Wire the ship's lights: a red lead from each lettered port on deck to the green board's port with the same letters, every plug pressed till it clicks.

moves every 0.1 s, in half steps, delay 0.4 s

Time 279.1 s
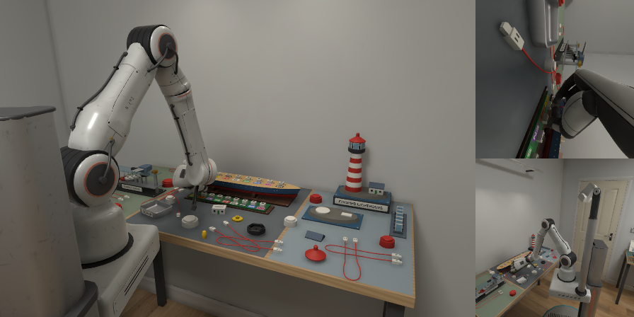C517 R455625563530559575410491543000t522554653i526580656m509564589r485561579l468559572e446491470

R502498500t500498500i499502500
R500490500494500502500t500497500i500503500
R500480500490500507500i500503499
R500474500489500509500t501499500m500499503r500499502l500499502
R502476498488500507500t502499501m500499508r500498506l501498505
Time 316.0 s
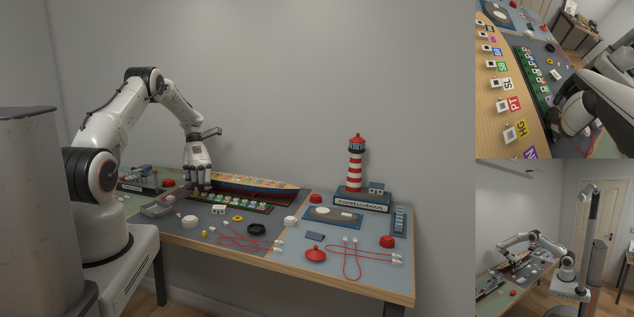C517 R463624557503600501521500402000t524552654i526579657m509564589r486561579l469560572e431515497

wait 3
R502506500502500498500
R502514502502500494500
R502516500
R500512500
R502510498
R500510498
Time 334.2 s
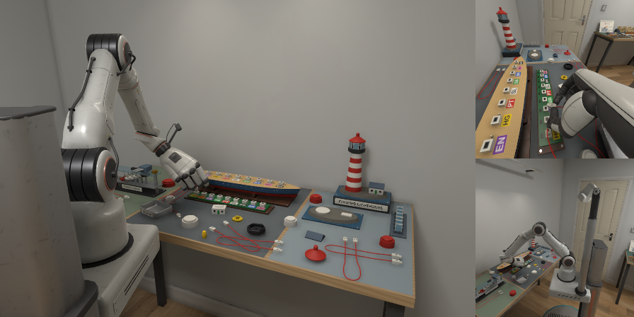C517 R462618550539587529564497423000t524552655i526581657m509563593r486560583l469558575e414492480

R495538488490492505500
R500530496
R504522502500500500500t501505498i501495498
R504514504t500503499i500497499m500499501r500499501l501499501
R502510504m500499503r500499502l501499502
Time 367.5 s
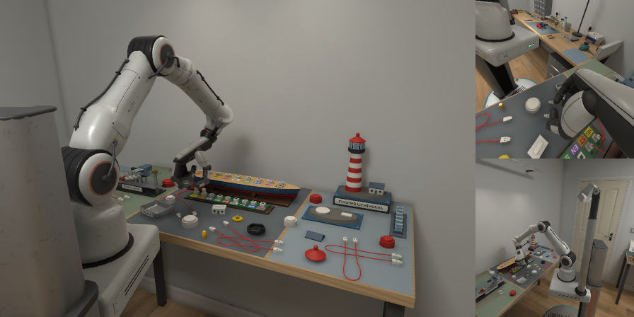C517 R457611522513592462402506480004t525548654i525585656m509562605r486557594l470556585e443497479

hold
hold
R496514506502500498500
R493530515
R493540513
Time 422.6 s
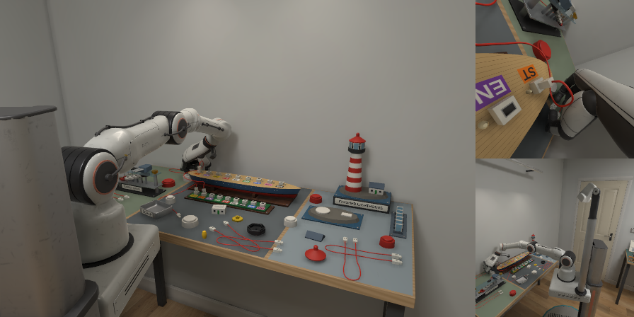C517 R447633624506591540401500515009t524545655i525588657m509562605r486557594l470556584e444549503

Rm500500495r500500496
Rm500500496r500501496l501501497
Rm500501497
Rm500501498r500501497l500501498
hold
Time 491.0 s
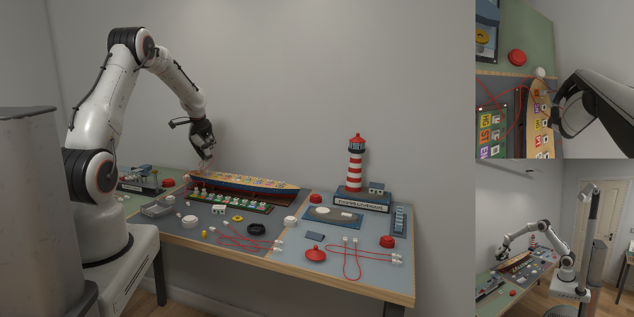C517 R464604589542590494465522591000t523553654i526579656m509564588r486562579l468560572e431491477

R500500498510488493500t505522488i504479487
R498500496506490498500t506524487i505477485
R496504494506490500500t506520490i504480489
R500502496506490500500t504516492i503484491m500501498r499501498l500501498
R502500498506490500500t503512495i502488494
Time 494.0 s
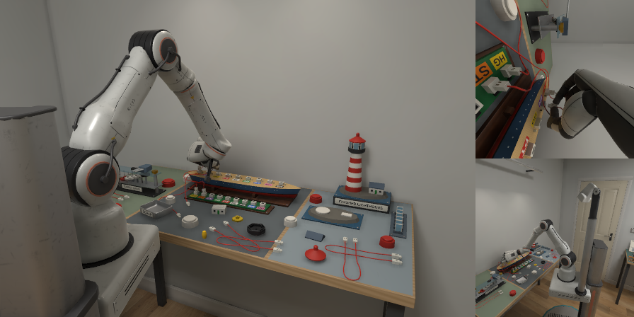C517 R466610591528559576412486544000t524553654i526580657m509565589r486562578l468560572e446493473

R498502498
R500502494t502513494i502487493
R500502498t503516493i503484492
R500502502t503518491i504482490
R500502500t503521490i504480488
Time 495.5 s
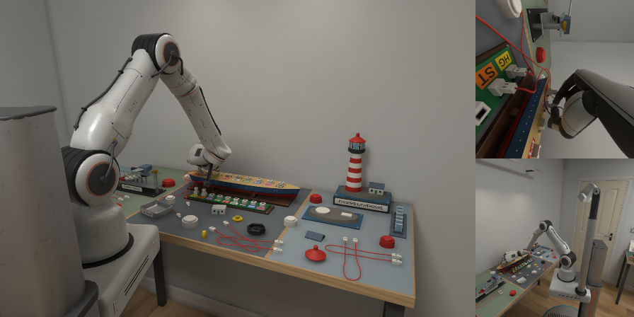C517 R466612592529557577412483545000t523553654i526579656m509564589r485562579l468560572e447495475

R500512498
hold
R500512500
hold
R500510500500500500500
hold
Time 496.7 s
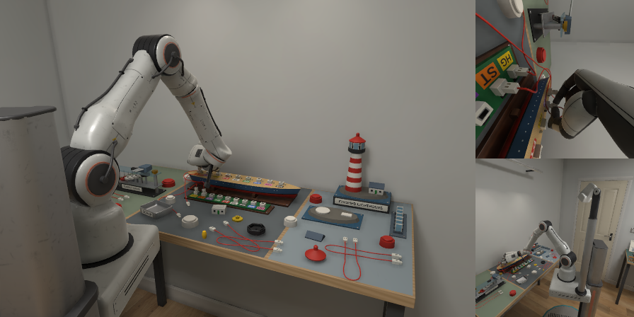C517 R466613592528557577412483545000t522553653i526579656m509564589r485562579l468560572e447496475

R498498500i499506502m499500503r500500503
R496490500492498499500t500499500i499506502m499500503l501500502
R496482500482496499500i499505502m500500503r500500503
R498478500478496500500i499502501m500500503r500499502
R500478500480496500500i500500501
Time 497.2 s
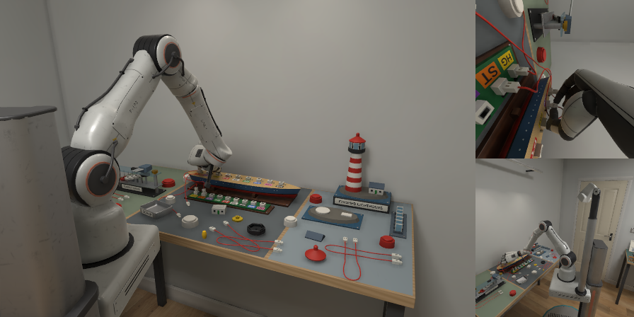C517 R466613592528557577412483545004t525548654i526584655m509562600r485559589l469555582e447496475

R500484500486498499500i500498500m500500502r500499501
Rr500499501
Ri500497499
hold
hold
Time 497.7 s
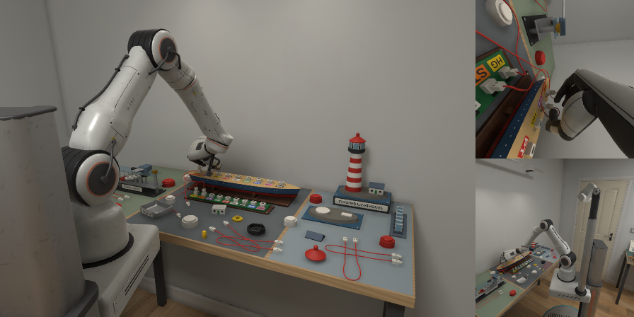C517 R466610592526567569411489544008t525546654i525589658m509562604r486558593l470555584e445492473

hold
R502500498t500504501i501495500
R504500498
Rt500504500i501494500
Rt499504500i500494500
Ri500494500
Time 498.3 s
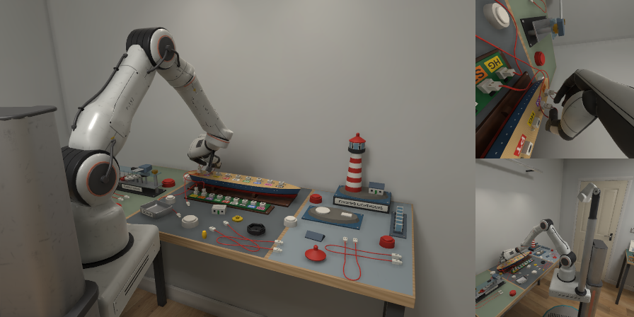C517 R466609592526569568411490544006t525547654i525586657m509562605r486557593l470555584e444492472

R500500498t500503500i501494500
R498502498t500504500i501494499
R498504498t501504498i501495497m500500499
R496506498t502512494i502488493m500500496r500500497l500501497
R496508496t503519490i504481488m500499495r500500496l501500496
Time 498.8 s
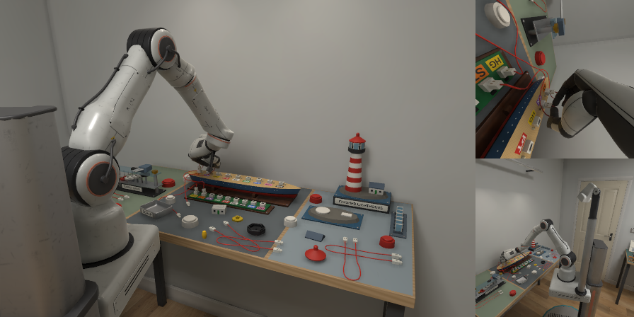C517 R466610592526569568411490544000t524553655i526578658m509562605r486557593l470555584e445492472

R496510496t504521489i504480487m500500495r500500496l501501496
R498512496m500500495r500500496l501501496
R502512496m500500496r500501496
R502514494t505519490m500500496r500501496l501501497
R502514494m500500496r500501496l500501497
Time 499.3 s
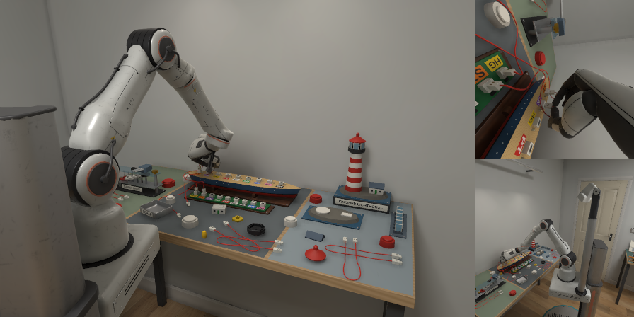C517 R466610592526569568411490544000t522553655i526577658m509561601r486557590l470556581e445492473

Rm500500496r500501496l500501497
Rm500500496r500501496l500501497
hold
Rm500501497r499502498l500501498
R502510498
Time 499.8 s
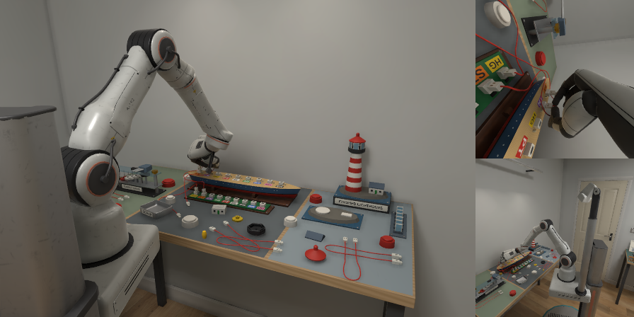C517 R465611592526569568411490544000t522554655i527578659m509562594r486558584l470558576e445492473

Rm500502499r499502498
R500512498
R500516498
R500518498
R500520498
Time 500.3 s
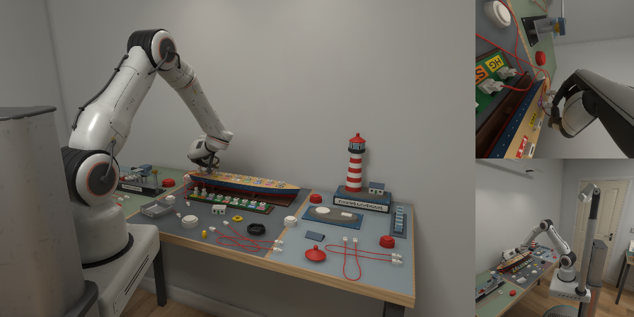C517 R465611592526569568411490544000t522554655i527578659m509563589r485560580l469559573e445493473

R500522496
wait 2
R500522498
hold
R500524498
R500526498
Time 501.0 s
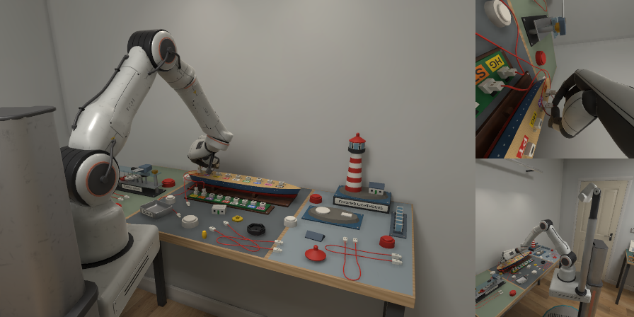C517 R466611592526569568411490544000t522555654i526578659m509564589r485561579l469559572e445493473

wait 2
R500514498t505516492i504481488m500500501r500500501l500500501
R498504498t504507496i502492493m500498507r501497504l501499502
R498502498t503496500i500504498m500499508r500498507l501498506
Rt501492501i499511500m499499508r500498512l501498506
Rt500490502i498512501r500499509
Rt499495501i498508501m500500503r500499506l500500502
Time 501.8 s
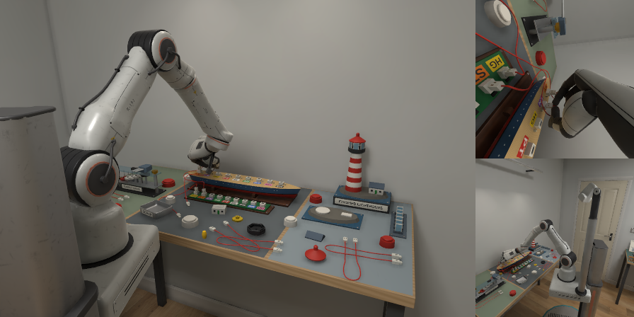C517 R466611592526569568411490544000t522555654i526577658m509564589r485561580l469559573e445493473

R500494498i499505501m500500503l500500502
R500492496m500500503l500500502
R500492496m500500503l500500502
R500494496m500500503l500500502
R500496496498500500500i500498500m500500503
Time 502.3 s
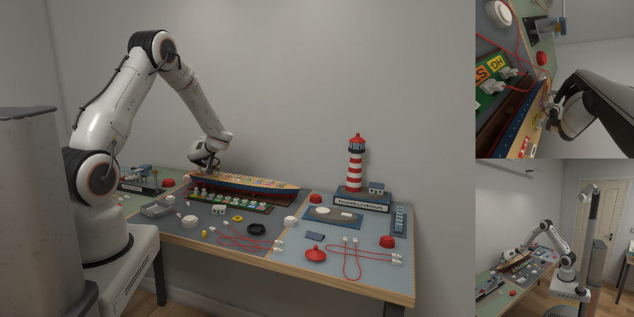C517 R465612592526569567411490544007t525547655i525586656m509562600r486557593l469557580e445493473

Ri500497500l501499501
Rl501499501
Rl501499501
Rl501499501
hold
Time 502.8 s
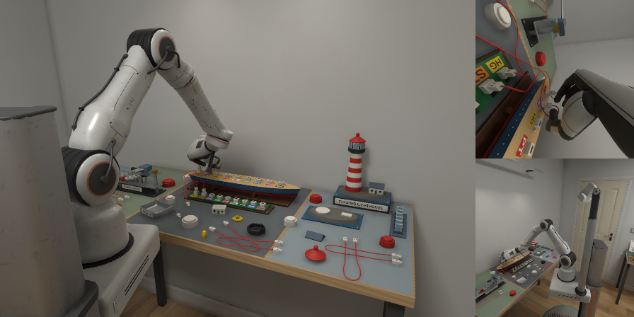C517 R465610592526569567411491544008t524547655i525589657m509562605r486557594l469557583e445492473

Rt501504500i501494500
hold
Rt500504500i501494500
Rt500503500i501494499
Rt500503500i501494500
Rt500503500i500494500
Rt500499500i500499500
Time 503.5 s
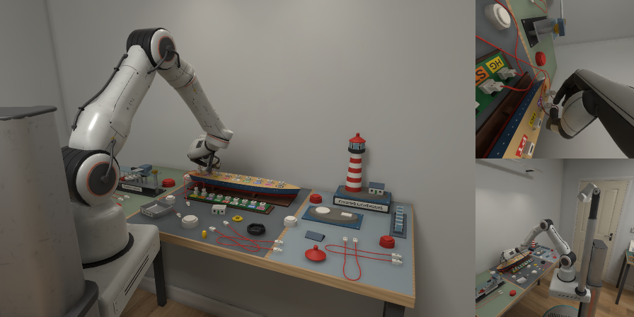C517 R465610591526570567411491544000t525550655i526582657m509562605r486557594l470555584e445492473

Rt501507496i501492495m500500498r500501498l500500499
Rt502514493i503486491m500499495r500500496l500501497
Rt503520490i504481488r500500496l501501496
Rm500500495r500500496l501501496
Rm500500495r500500496l501501497
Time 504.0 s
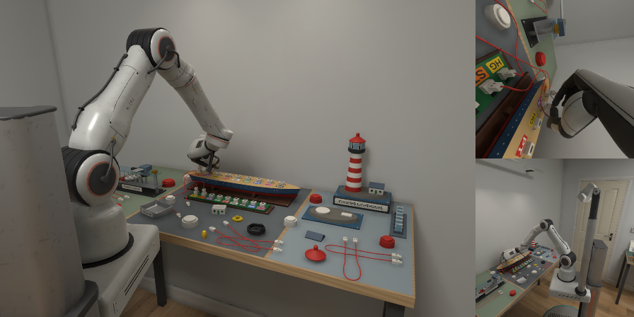C517 R465610591526570567411491544000t524552655i526577658m509562605r486557594l470555584e445492472

Rm500500496r500501496l501501497
R500500498m500500496r500501496l500501497
R500502498m500500496r500501496l500501497
R500504498m500500496r500501496l500501497
R500508500m500501496r499501496l500501497
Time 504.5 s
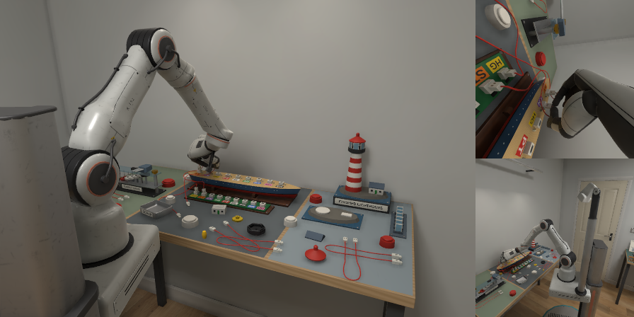C517 R465610591526570567411491544000t524553655i526577658m509561597r486557587l470557578e445492472

R500512498
R500514498m500502498r499502498l500501498
R502518498
R502520496
hold
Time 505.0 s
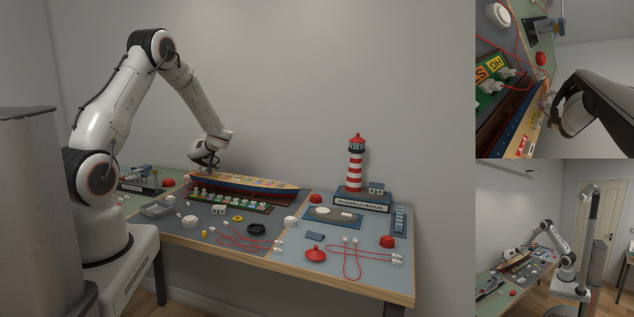C517 R466610592526569567411491544000t524553655i526578658m509562591r486559581l469559573e445492473

R502520498
hold
hold
R500518498
hold
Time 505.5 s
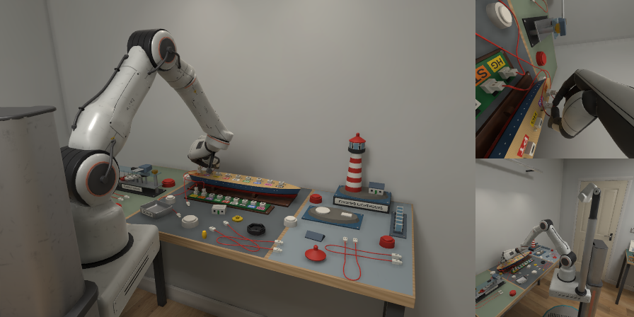C517 R466611592526569567411490544000t522554654i526578658m509564589r485560580l469560572e445493473

R500520500
R500522500
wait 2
R500522498
hold
R500524498
hold
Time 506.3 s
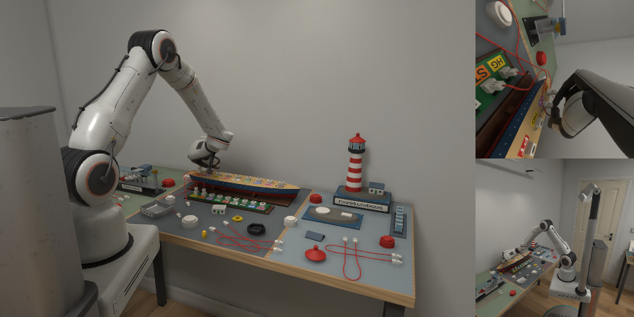C517 R466611592526569567411490544000t522554654i526578658m509564589r485560580l469560572e445493474

hold
R500514498t502510496i502489495
R500504498t501500500i500499500
R500502498t500499500i500501500
Rt500498500i500502500
Rt500497500i500503500
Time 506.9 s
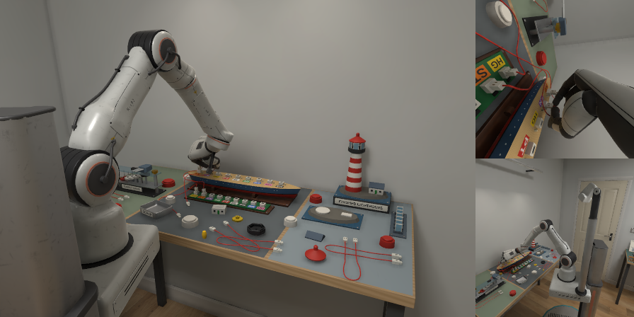C517 R466611592526569567411490544000t522554654i526578658m509564589r485560580l469560572e445493474

Rt500497500i500503500
R500496498t501494500i499508499m500499506r500500504l501498504
R500492498t502496500m500498510r500498505l500498504
R498490496t501498500i499504499m500498510r501496506l501497508
R498492496t501500500m499500508r500498507l500499505
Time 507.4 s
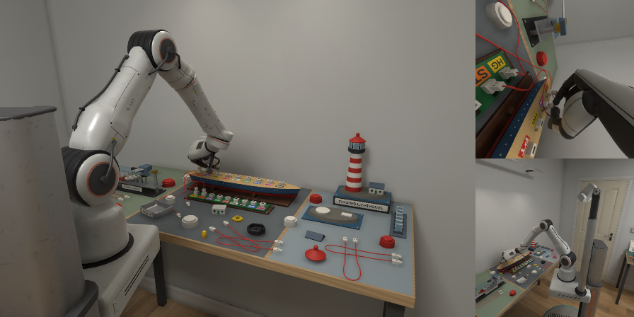C517 R466612592526570567411491544000t522552654i526581658m509564589r485560580l469560572e445493473

Rm499500503r500500506l500500504
Ri500499500m500500503r500501505l501500502
Ri500498500m500500503r500500503l501500502
Rr500500503l501500502
Rt500502500i500497500m500501502l501499503
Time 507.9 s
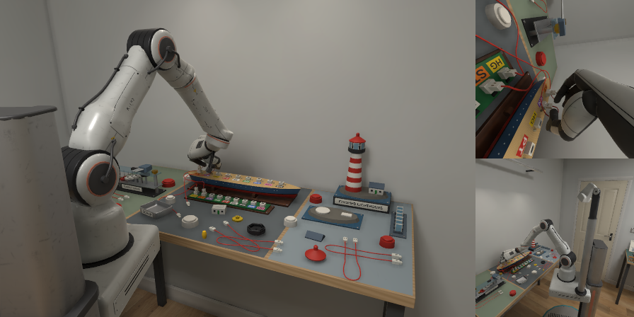C517 R466610592526570567411491544007t524547654i525588657m509561601r486557587l469556580e445492473

Rt500504500i501495500
Ri501495500
Rt500503501i501495500
Rt500503501i500495500
Rt500503500i500495500
Rt500504500i500494500
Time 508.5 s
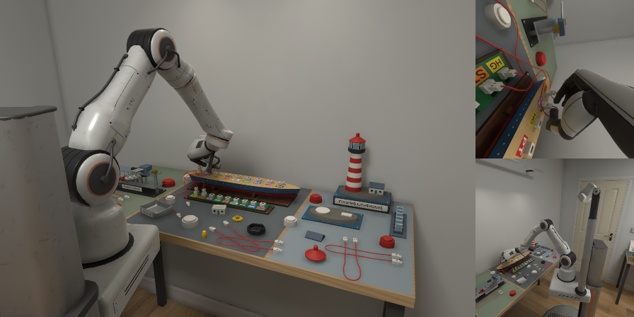C517 R465610592526570567411491544003t524549654i525585657m509562605r486557594l470556584e445492473

Rt500504499
Rt501503498i501496497r500500499
R500500498t501510494i502490493m500500496r500500496l500500497
Rt502516491i503484489m500499495l501500496
Rt503518490i504482488m500500495r500500496
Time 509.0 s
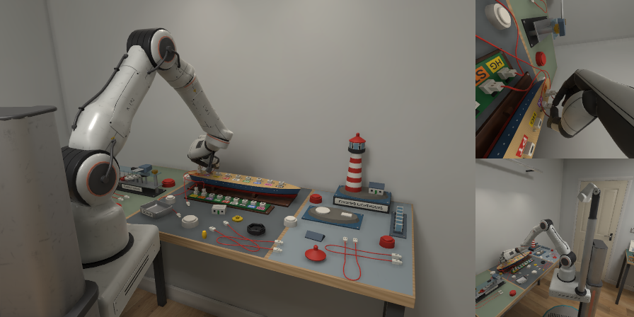C517 R465610592526570567411491544000t524553656i526578658m509562605r486557594l470556585e445492473

Rt502519490i500480488m500500495r500500496l501501496
R502504496i497481488m500500496r500500496
R500504500i502480488m500500496r500501496l501501497
R502510500t505520489m500500496r500501496l500501497
R502516498m500500496r500501496l500501497
R502524498m500500496r499501496l500501497
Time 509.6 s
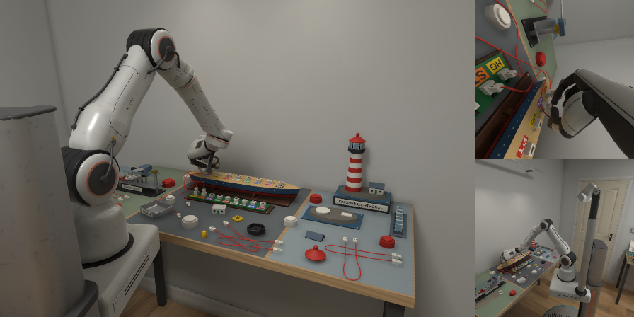C517 R465611591526570567411491544000t523553655i528578658m509562599r486557589l470556580e445492473

R502528498
R502526498t505519490m500501497r499502498l500501498
hold
Rm500502498r500502498
R502524498500500500500
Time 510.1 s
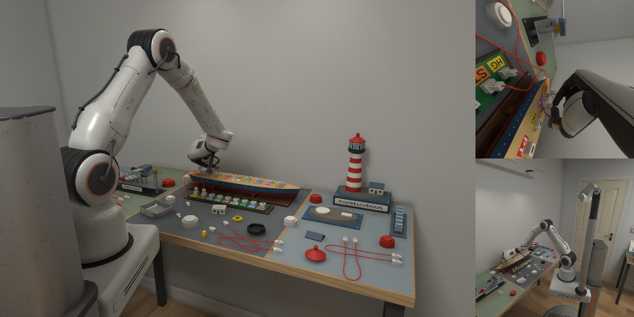C517 R466611592526569567411490544000t522554655i526578658m509562592r486558582l470558575e445493473

hold
hold
R500524498
hold
R500526498
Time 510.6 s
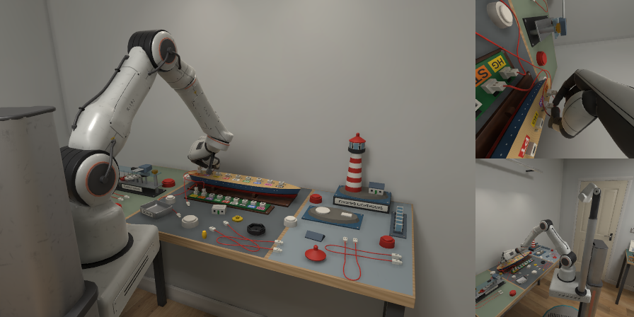C517 R466612592526569568411490544000t522554654i526578658m509564589r486560580l469559573e445493474

R500528498
R500530498
R500532498
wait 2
R500516498t503510496i502489495
R500504498t501500500i500499500
R500500500t500499500i500501500
R500500500t500498500i500502500
R500496498t500497499i500503500
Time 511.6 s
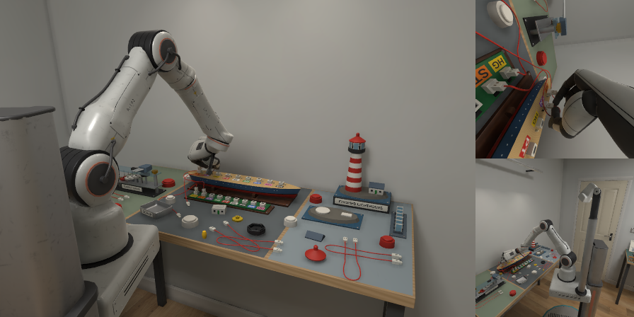C517 R466612592526569568411490544000t521554654i526579657m509564589r486560580l469559573e445493474

R500490494t500497500i500503500
R497474490t501496500i499506500m500498506r500500504l500499502
R495458486504500498500t502498501i499504500m500497510r500498505l501497508
R493440483506500498500m500499512r500496506l500499506
R490426475506500498500t502500500i500499499m499500509r500498507l500499503
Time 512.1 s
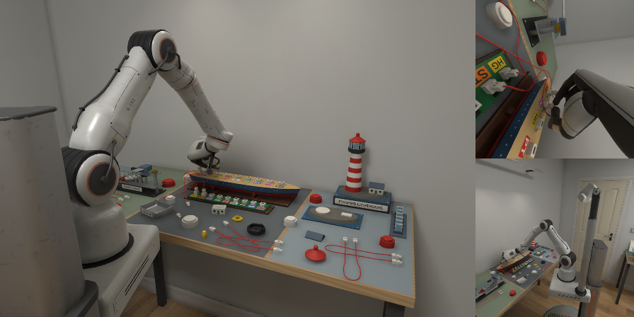C517 R465612592526570567411490544000t521552654i526581657m509564589r486560580l469559573e445493473

R487418461504496500500m500500503r500499506l500500502
R484420447500490504500m500500503r500501505l501500502
R481456433487478513500m500501503r500500503l501500502
R480498425470468522500r500500503l500500502
R482526427458462521500l500500502
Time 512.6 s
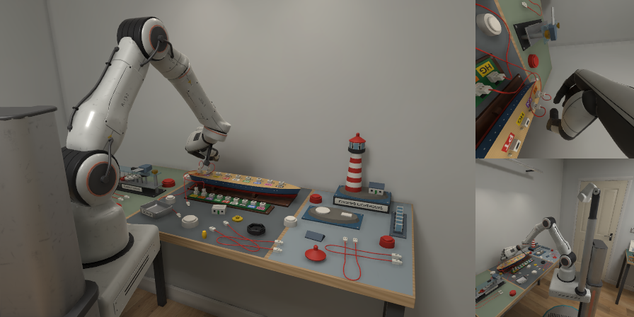C517 R464598588527566570411490544004t523549655i525586657m509562602r486557587l469557579e441485465

R483538433453462514500l500500502
R483544439448464506500
R482546445446464500500l501499501
R482550451447466494500l501499501
R482552455449468488500
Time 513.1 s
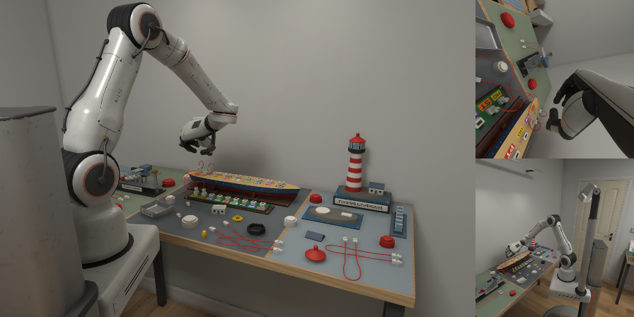C517 R457590570503579561405484525004t524549654i525585657m509562605r486557594l469557582e441481458

R480556455448470482500
R481560457448470480500
R483562463454474481500
R486560471465482485500
R490550479477490492500
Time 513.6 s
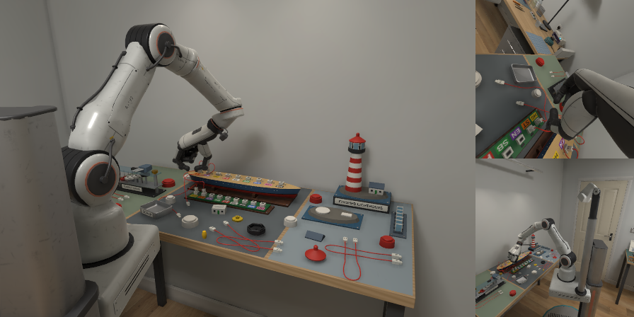C517 R451604553491598517400491499004t524549654i525585657m509562605r486557594l470556584e445491471

R495538486488496499500
R497520492496498500500
hold
hold
R500500498500500500500
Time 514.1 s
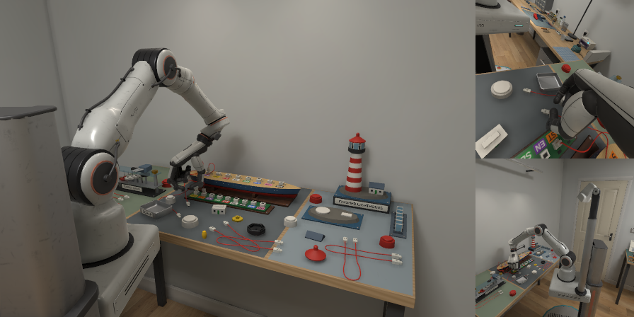C517 R448620543504598480402500480004t524549654i525585657m509562605r486557594l470556584e443504486

hold
R500510498504498502500
R500520498508494501500
R502532496510490503500
R500536498512490503500
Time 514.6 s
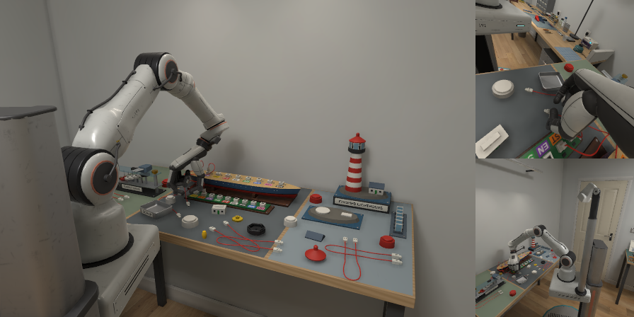C517 R448623542504597477402500479004t524549654i525585657m509562605r486557594l470556584e443506487

R500530496510492503500
R502518498508494501500
R502512498
R500510496
hold
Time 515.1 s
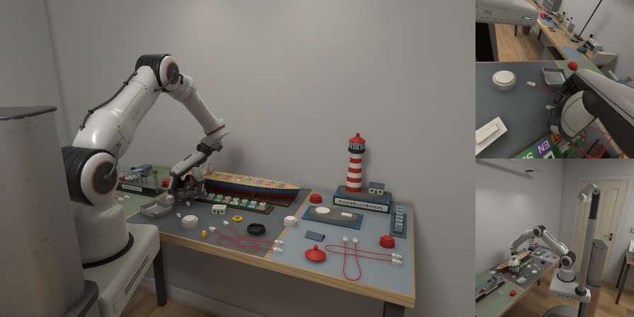C517 R448630542503599485404499473004t524549654i525585657m509562605r486557594l470556584e443507488

hold
R500500498
hold
hold
R500504498i500500501
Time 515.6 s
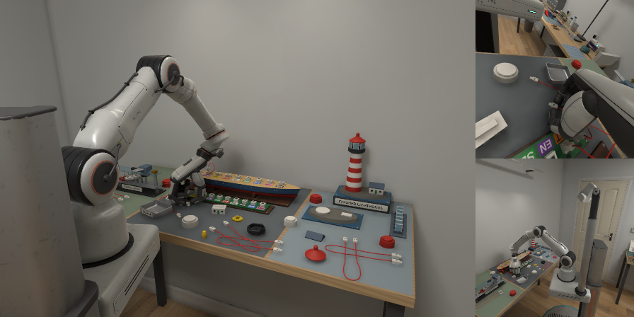C517 R448633542503599488404500471004t524549654i525585656m509562605r486557594l470556584e444508488

Rt500500501
hold
hold
Rt500499501
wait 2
Rt500504500i500495500
hold
Rt500504500
Rt500499500i500499500
Rt500501499i500498499m500500498r500500498l500500498
Rt501503498i501495498m500500495r500500496l501500496
Rt501504498r500500496l501501496
Rt501505499m500500495r500500496l501501496
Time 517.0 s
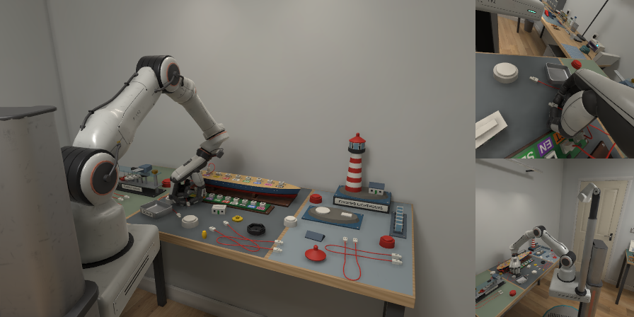C517 R448633542503599488404500471000t525552654i526582656m509562605r486557594l470556584e444508488

Rt500505499m500500496r500500496l501501497
Rm500500496r500500496l500501497
Ri500495498m500500496r500501496l500501497
Rm500500496r500501496l500501497
R500500498i501495498m500500496r499501496l500501497
Rm500500496r499501496l500501497
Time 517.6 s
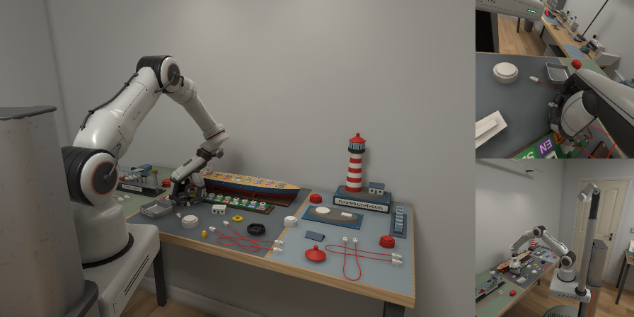C517 R448634542503599488404500471000t525552654i526581656m509562598r486557588l470557579e444508488

hold
Rm500502498r500502498l500501499
hold
hold
R500492498r499502499
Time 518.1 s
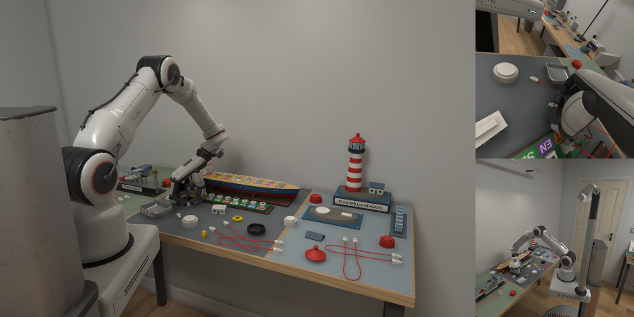C517 R448634542503599488404500471000t525552654i526581656m509562591r486558582l469559574e444508488

R500482498
R500466498
R500460498
R500472498
hold
hold
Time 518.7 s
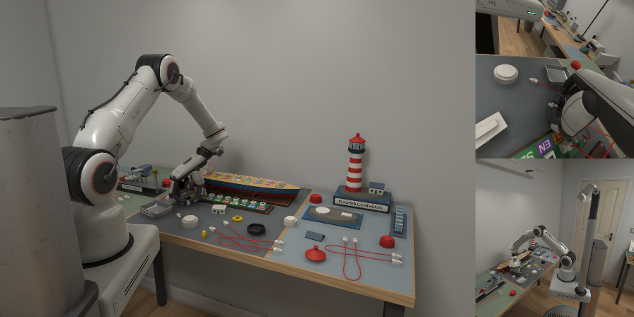C517 R448631542503599488404500471000t524552654i526581656m509564589r485561579l469560572e444507487

hold
hold
hold
hold
hold
R502500498
